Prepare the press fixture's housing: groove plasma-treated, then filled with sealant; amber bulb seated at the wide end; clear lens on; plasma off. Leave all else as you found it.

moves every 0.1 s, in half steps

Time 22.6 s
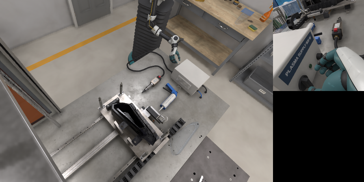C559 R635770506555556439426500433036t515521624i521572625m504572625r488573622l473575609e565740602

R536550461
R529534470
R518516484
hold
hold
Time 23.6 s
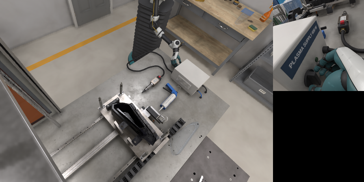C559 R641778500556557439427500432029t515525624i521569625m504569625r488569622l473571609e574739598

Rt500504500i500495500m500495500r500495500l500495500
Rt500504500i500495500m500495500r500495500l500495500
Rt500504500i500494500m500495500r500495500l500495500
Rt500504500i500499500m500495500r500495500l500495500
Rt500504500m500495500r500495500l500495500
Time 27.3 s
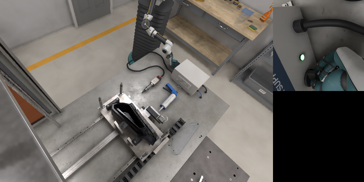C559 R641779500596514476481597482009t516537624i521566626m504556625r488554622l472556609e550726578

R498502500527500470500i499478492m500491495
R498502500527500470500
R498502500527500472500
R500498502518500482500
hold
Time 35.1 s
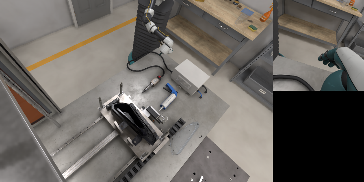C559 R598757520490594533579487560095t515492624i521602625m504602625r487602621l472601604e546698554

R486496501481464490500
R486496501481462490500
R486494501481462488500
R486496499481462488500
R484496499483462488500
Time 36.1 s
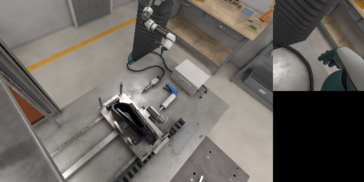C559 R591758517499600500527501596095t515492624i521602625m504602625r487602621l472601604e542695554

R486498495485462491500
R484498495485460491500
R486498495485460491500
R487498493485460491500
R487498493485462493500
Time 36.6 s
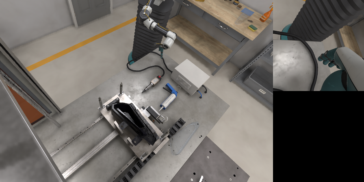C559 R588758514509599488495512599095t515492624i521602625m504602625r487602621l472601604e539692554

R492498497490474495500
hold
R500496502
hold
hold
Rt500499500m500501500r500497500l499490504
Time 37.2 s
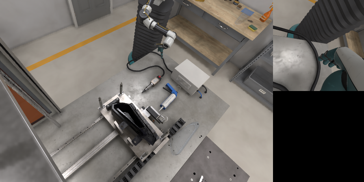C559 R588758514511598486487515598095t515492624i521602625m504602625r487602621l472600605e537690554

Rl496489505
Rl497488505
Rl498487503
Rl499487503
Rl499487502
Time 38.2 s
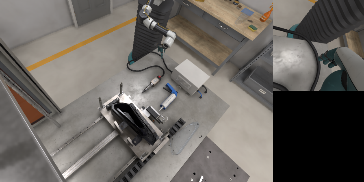C559 R587758514511598486487515598096t515491624i521602625m504602625r487599621l473558611e537690554

Rl504489497
Rl504490496
Rl504490496
Rl504490495 B498498502
Rl504491494 B496495504
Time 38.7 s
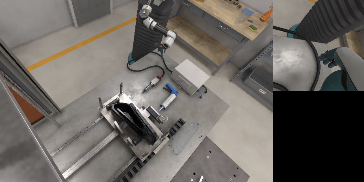C559 R588758513511598486487515598096t515491624i521602625m504602625r487599621l480541605e537690554

Rl503492495 B495492506
Rl502494495 B493490507
Rl502496496 B491487509
B489485511
Rl501498497 B488483513
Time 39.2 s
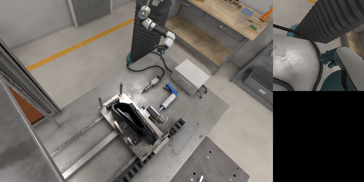C559 R586758510512598487484515598096t515491624i521602625m504602625r487599621l483534598e534690549

Rl501498497 B486480515
Rl500498497 B484478517
Rl500498497 B483476518
Rl500498497 B482474519
Rl501499497 B480472520
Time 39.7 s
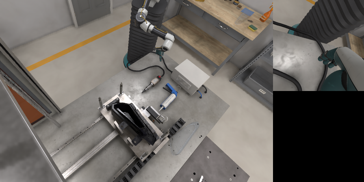C559 R582758503512598487478515596096t515491624i521602625m504602625r487599621l483530593e529690540

Rl501499497 B479470522
Rl501499497 B478468524
Rl500499497 B477467525
Rl500499497 B476466525
Rl500499497 B476465526
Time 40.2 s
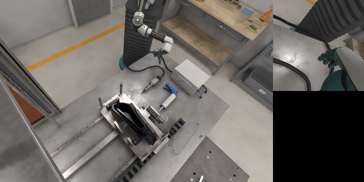C559 R579758494514598488469515594096t515491624i521602625m504602625r487599621l484528588e523690526

Rl500499497 B475464527
Rl500499497 B475463527
Rl500500497 B474463527
Rl500500497 B474463528
Rl500500497 B474462528
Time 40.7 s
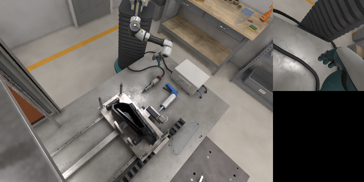C559 R575758483515598490460515591096t515491624i521602625m504602625r487599621l484527583e516690509

Rl500500496 B474462528
Rl500500496 B474462528
Rl500500496 B474463528
R500496502l500500496 B475464527
Rl500500496 B475464526
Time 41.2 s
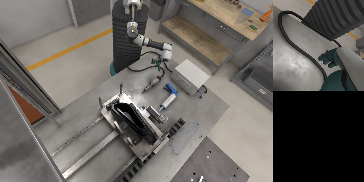C559 R573758471516598491452515586096t515491624i521602625m504602625r487599621l484527576e512690492

Rl500500496 B476465526
Rl500500496 B477466525
Rl500501497 B478468524
Rl500501497 B478469523
Rl500501497 B479471521
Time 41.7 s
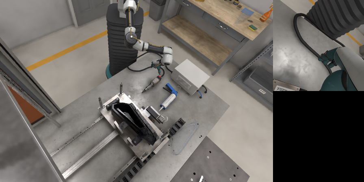C559 R572758461516598493444515582096t515491624i521602625m504602625r487599621l484528570e510690476

Rl499501497 B481473520
Rl499501497 B483475519
Rl499501497 B484477517
Rl500501497 B485479516
Rl500501497 B487481514
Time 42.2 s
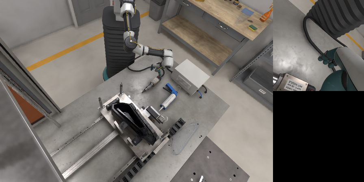C559 R572758454517598494439515578096t515491624i521602625m504602625r487599621l483530565e509690464

Rl500501497 B488484512
Rl499501497 B490486510
Rl499502498 B492489509
Rl499502498 B494491507
Rl499502498 B495494505
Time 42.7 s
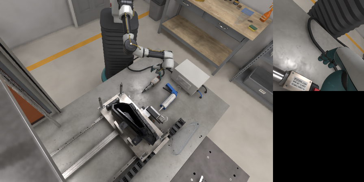C559 R572758450517598494437515576096t515491624i521602625m504602625r487599621l482532561e508690458

Rl499502497 B497496502
Rl499502497
Rl499502497
Rl499502498
Rl499502498
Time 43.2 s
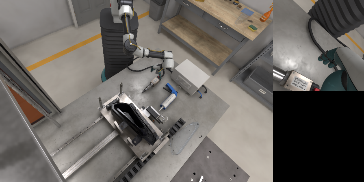C559 R572758450517598494437515576096t515491624i521602625m504602625r487599621l480536556e508690456

Rl499502498
hold
hold
R509524507500498500500
R523550512500496500500
R532570519500494500500
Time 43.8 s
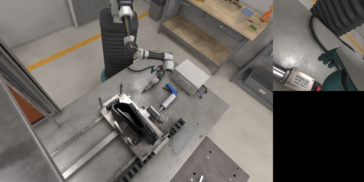C559 R575764450517598495436515575096t515491624i521602625m504602625r487599621l479538555e511698460

R533566517498494502500
R521544514
R509518509
hold
hold
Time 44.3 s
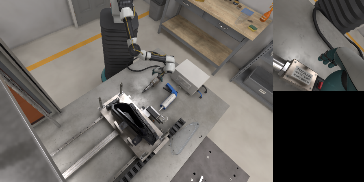C559 R579772452516599495434515573096t515491624i521602625m504602625r487599621l479538555e518709470

hold
hold
R498524504
R498548504
R498556504
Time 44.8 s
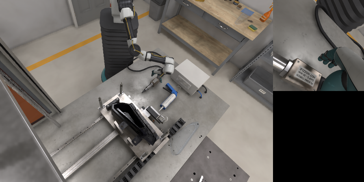C559 R578776452516599495434515573096t515491624i521602625m504602625r487599621l479538555e519712472

R500542502498500498500
R498534502
R498530504
R498518504
hold
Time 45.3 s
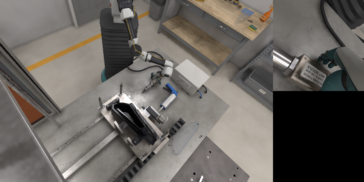C559 R578786452517598494434516573096t515491624i521602625m504602625r487599621l479538555e522715477

hold
hold
Rt502509500i500497500m500486500r500486501
Rt503519502i500486503r499486501
Rt503530503i502486503m498492503r496487501
Rt503530500i503486502m500487499r498486499
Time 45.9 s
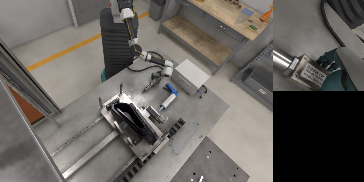C559 R578786452517598494434516573066t518510626i522591628m503590626r486585622l479538555e522715476

Rt503530497i502486501m500487499r499487499
R498498504t503530494i500486500m501487498r501487498
Rt501529493i499486499m501487497r501487498
Rt498530492i499486499m501487497r502487497
Rt497531492r502487497
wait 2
Rm501489498
hold
R500498500
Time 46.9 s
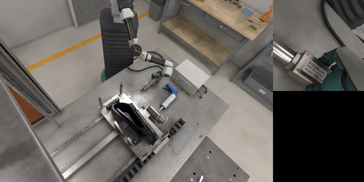C559 R578786452517598494434516573045t521522627i524582628m503581625r484577622l479538555e522715477

hold
R500498500500502500500
hold
hold
hold
R500472502
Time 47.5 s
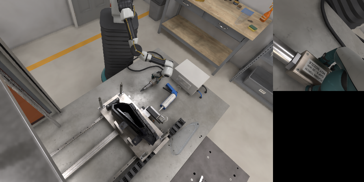C559 R578786452517598494434515574045t521522627i524582628m503581626r484577622l479538555e523715477

R500444502
R500422500496502498500
R502420500490502497500
R504422498482504496500
R510428497474506496500
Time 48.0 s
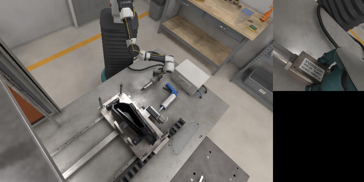C559 R579774452518598490435519574044t522522627i524582628m503580626r484575621l479538555e516709469

R515436493466510493500
R517442493465510493500
R519442494463512491500
R519444494463512489500
R520444496463512485500
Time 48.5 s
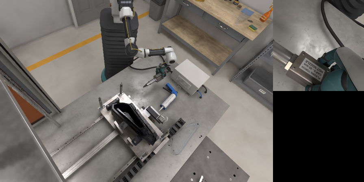C559 R584759448523589460444546569044t522522627i524582628m503581626r484576621l479538555e512705465

R520444498463512483500
R524442500464512481500
R524442500466510479500
R526442502468510477500
R526440504468510475500
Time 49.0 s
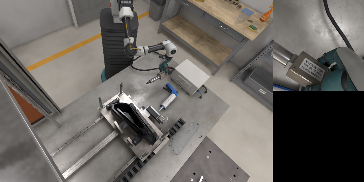C559 R589747446530571437457569558044t521522627i524582628m503581626r484576621l479538555e510705465

R528440506468510475500
R529438509470508473500
R529436511470508471500
R531436511471508469500
R531436513473506467500
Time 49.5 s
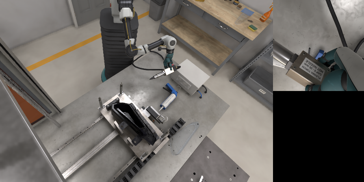C559 R596731446538543418481590538044t522523627i524582628m504581626r484576621l479538555e513713471

R531436515473506467500
R531434515473506467500
R531434515473506467500
R531430517473506469500
R531428517473504467500
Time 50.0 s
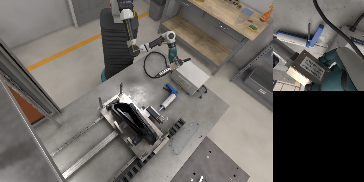C559 R604716449542514410507598519044t523524627i524583628m503581626r484575621l479538555e519722483

R530426519471506467500
R533426517471506469500
R532426519471506469500
R532428519472506471500
R519450514482504480500
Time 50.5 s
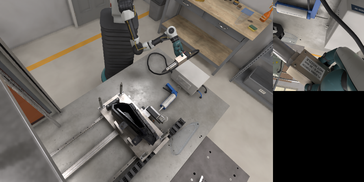C559 R612699453537484409532595497044t524524627i524584628m503581626r484575621l479538555e528728497

R507474509491502491500
hold
R496492502
hold
hold
